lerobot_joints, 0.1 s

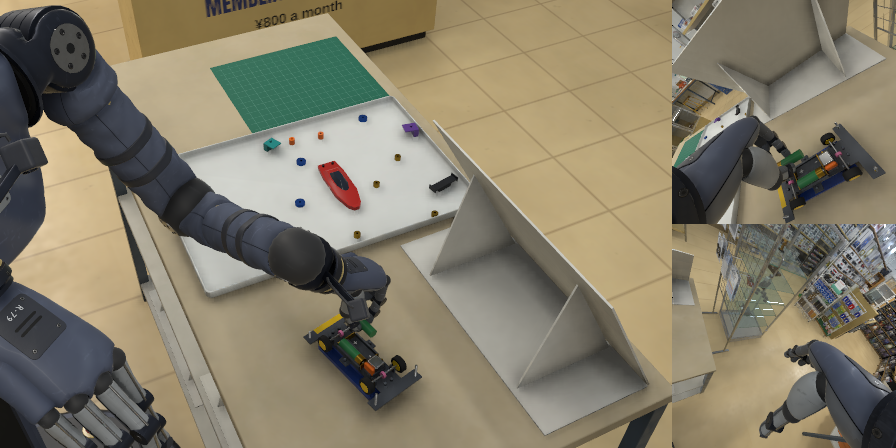R joints 112 52 -75 118 84 -97 65, 473 -190 467, 0 0 -100, 100 0 0, 96, tips 15 -12 123, 21 106 124, 4 106 125, -13 107 122, -28 104 102. L joints 19 16 -21 105 -17 -111 74, 511 273 84, 0 0 -100, -44 -90 0, 3, tips 16 -34 124, 17 -57 126, 6 -45 63, -10 -43 56, -22 -42 51. Torso joints 735. Base. Camera 789 -418 1010, -30 65 -70, 91 42 0
{"right_j1.pos": 112.3, "right_j2.pos": 52.0, "right_j3.pos": -74.9, "right_j4.pos": 118.1, "right_j5.pos": 83.6, "right_j6.pos": -97.4, "right_j7.pos": 64.5, "right_grip.pos": 100, "right_thumb_x.pos": 14.9, "right_thumb_y.pos": -12.1, "right_thumb_z.pos": 123.1, "right_index_x.pos": 21.1, "right_index_y.pos": 105.7, "right_index_z.pos": 124.2, "right_middle_x.pos": 3.9, "right_middle_y.pos": 106.3, "right_middle_z.pos": 125.3, "right_ring_x.pos": -12.5, "right_ring_y.pos": 106.7, "right_ring_z.pos": 121.6, "right_little_x.pos": -28.1, "right_little_y.pos": 104.4, "right_little_z.pos": 102.2, "left_j1.pos": 19.0, "left_j2.pos": 15.6, "left_j3.pos": -20.9, "left_j4.pos": 104.9, "left_j5.pos": -17.1, "left_j6.pos": -110.9, "left_j7.pos": 73.6, "left_grip.pos": 3, "left_thumb_x.pos": 15.6, "left_thumb_y.pos": -33.6, "left_thumb_z.pos": 124.1, "left_index_x.pos": 16.6, "left_index_y.pos": -57.2, "left_index_z.pos": 125.6, "left_middle_x.pos": 6.4, "left_middle_y.pos": -45.1, "left_middle_z.pos": 63.0, "left_ring_x.pos": -10.1, "left_ring_y.pos": -43.2, "left_ring_z.pos": 56.0, "left_little_x.pos": -21.8, "left_little_y.pos": -41.5, "left_little_z.pos": 51.3, "t1.pos": 734.8, "forward.pos": 0.0, "left.pos": 0.0, "turn_left.pos": 0.0}

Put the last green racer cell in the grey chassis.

{"right_j1.pos": 112.5, "right_j2.pos": 51.8, "right_j3.pos": -74.8, "right_j4.pos": 117.9, "right_j5.pos": 83.8, "right_j6.pos": -97.5, "right_j7.pos": 64.5, "right_grip.pos": 100, "right_thumb_x.pos": 14.9, "right_thumb_y.pos": -12.0, "right_thumb_z.pos": 123.1, "right_index_x.pos": 21.1, "right_index_y.pos": 105.6, "right_index_z.pos": 124.3, "right_middle_x.pos": 3.9, "right_middle_y.pos": 106.3, "right_middle_z.pos": 125.3, "right_ring_x.pos": -12.6, "right_ring_y.pos": 106.7, "right_ring_z.pos": 121.6, "right_little_x.pos": -28.1, "right_little_y.pos": 104.4, "right_little_z.pos": 102.2, "left_j1.pos": 20.6, "left_j2.pos": 14.5, "left_j3.pos": -22.5, "left_j4.pos": 103.2, "left_j5.pos": -17.1, "left_j6.pos": -111.5, "left_j7.pos": 75.4, "left_grip.pos": 0, "left_thumb_x.pos": 17.1, "left_thumb_y.pos": -44.4, "left_thumb_z.pos": 121.0, "left_index_x.pos": 18.0, "left_index_y.pos": -46.8, "left_index_z.pos": 122.1, "left_middle_x.pos": 6.4, "left_middle_y.pos": -45.1, "left_middle_z.pos": 62.8, "left_ring_x.pos": -10.2, "left_ring_y.pos": -43.5, "left_ring_z.pos": 55.7, "left_little_x.pos": -21.1, "left_little_y.pos": -40.8, "left_little_z.pos": 51.4, "t1.pos": 733.6, "forward.pos": 0.1, "left.pos": 0.0, "turn_left.pos": 0.0}
